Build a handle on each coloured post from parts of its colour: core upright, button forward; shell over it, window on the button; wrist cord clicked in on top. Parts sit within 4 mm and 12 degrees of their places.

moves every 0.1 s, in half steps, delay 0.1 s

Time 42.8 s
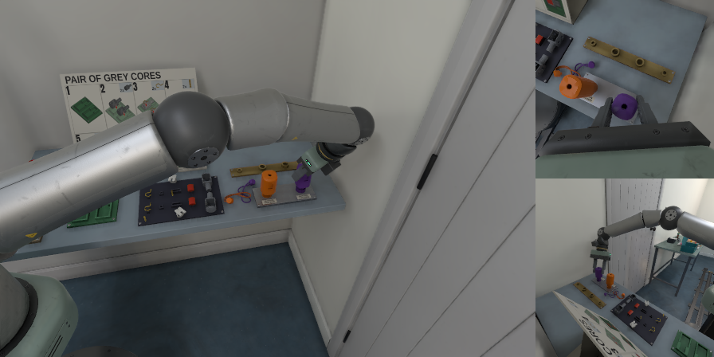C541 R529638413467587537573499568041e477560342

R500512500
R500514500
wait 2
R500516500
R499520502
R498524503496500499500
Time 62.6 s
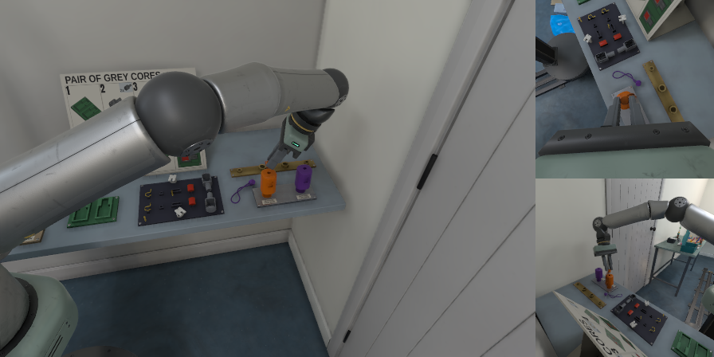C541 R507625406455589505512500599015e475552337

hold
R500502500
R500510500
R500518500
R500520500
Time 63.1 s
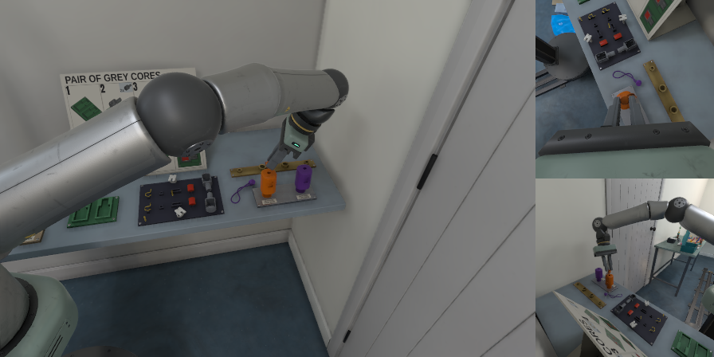C541 R507625406455589505511500599015e475552337

R500518500
R498520499
R497522500
R497522500
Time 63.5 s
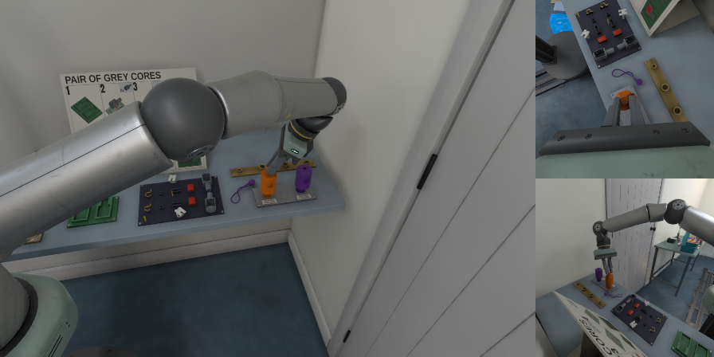C541 R507630406455589505511500599015e476554337

R496530499
R496530499
hold
hold
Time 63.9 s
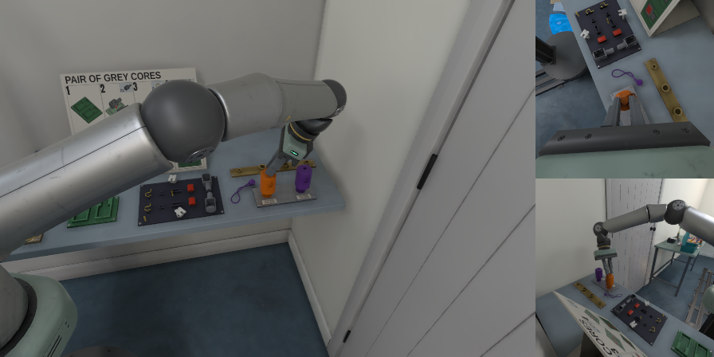C541 R507630406454589506511499599015e476554337

hold
R496532499
R496536499
R496536499
R496536499
hold
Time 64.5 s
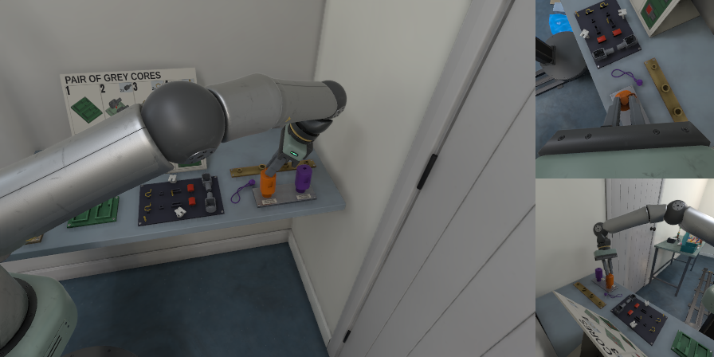C541 R507631406454589506511499599015e476555337

hold
R497524500
R500514500
R500504500
R502496501
R503494500
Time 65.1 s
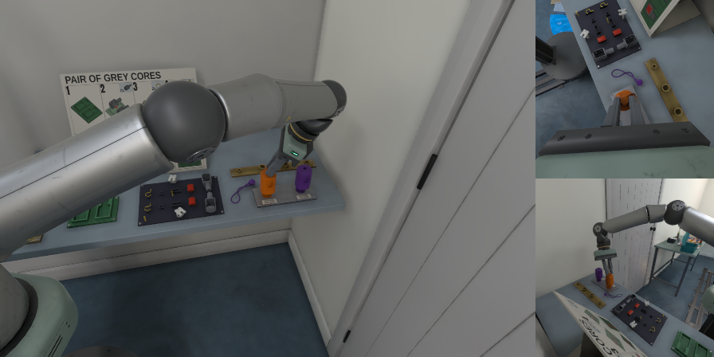C541 R507631406454589505511500599015e476555337

hold
hold
hold
R500502500
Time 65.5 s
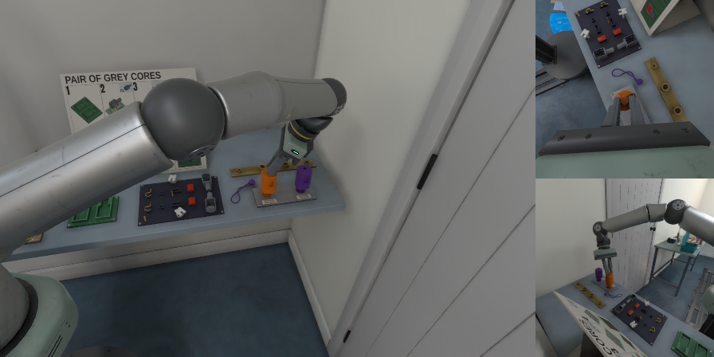C541 R507630406455589505511500599015e476554338

R500504500
R500506500
R500504500500500500510
R500502500500500500503
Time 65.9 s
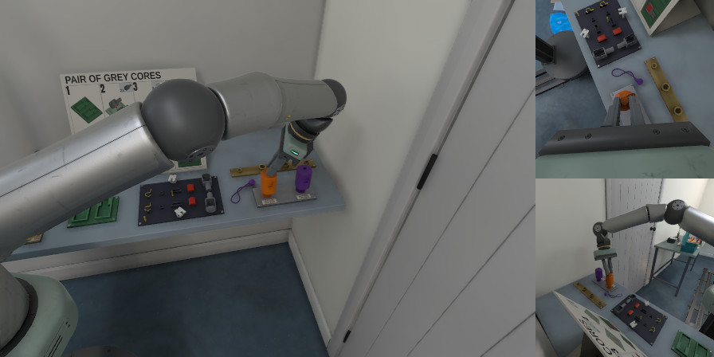C541 R507631406455589505511500599015e476554338

hold
R500502500500500500506
hold
hold
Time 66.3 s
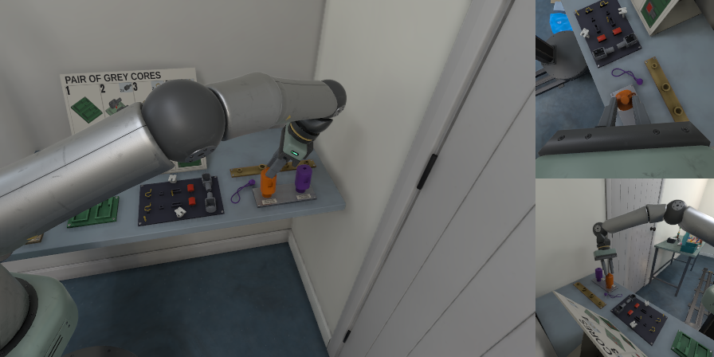C541 R507631406455589505511500599026e476554338

hold
hold
hold
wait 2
R503486500
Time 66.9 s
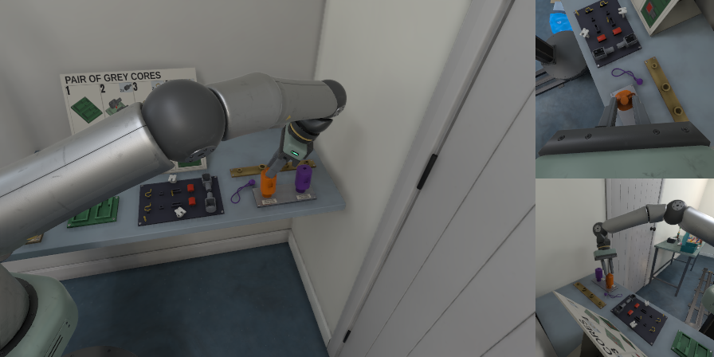C541 R507631406455589505511500599026e476554338

R507472500
R501468506498502493500
R491476513493506485500
R478490523488510479500
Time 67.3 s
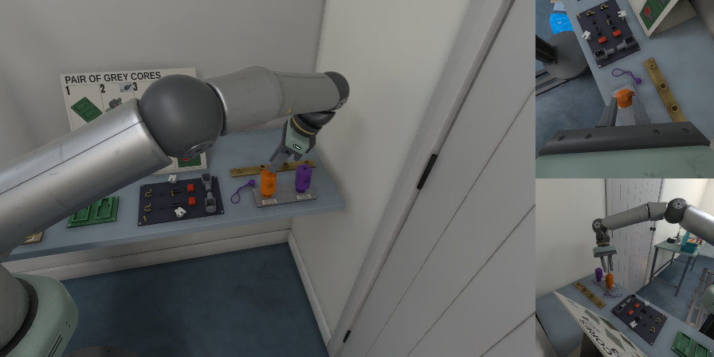C541 R508626406456590505512501599026e475552338

R470504530487512473500
R466510530487514471500
R470512525487514471500
R475520524488514469500
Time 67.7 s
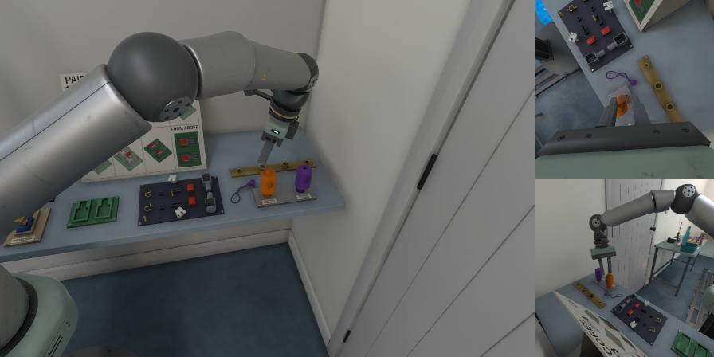C541 R502626412475597499522507597026e467541342

R480528520488514469500
R487534515490514470500
R493540510491514469500
R498546506492514467500
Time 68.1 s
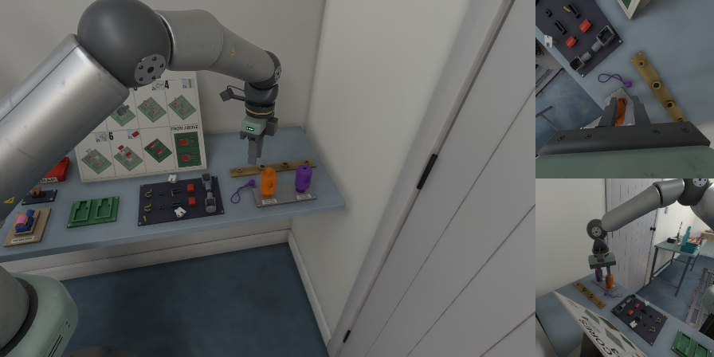C541 R498632416497600492534509594026e458535350

R499548504492512470500
R500542503494510474500
R500532503497508480500
R500518500498504489500
